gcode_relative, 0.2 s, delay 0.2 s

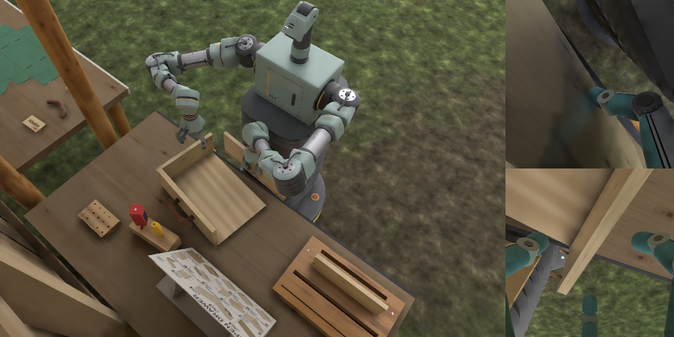R 371 -230 932, 0 0 -100, -15 -99 0, 90, tips 0 -53 146, 46 27 147, -46 26 147. L 280 17 856, -3 1 -100, -100 9 3, 21, tips 0 6 143, 16 -19 151, -17 -19 151. Base. Camera 914 486 2141, -41 -31 -86, -63 78 2

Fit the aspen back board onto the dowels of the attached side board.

T1 G91 G1 X0.0 Y0.0 Z0.0 A0.0 B0.0 C0.0 S90.3
T2 G91 G1 X5.0 Y-3.5 Z-8.3 A-0.3 B0.3 C0.3 S19.4
